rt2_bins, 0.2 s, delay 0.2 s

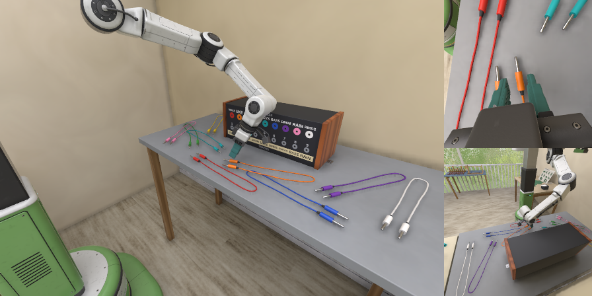R 597 -306 891, -13 40 -91, 95 30 0, 30. Base. Camera 4 -770 1289, 67 60 -45, 66 -75 -3

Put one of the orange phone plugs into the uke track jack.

0 127 128 122 128 128 128 173 128 128 128
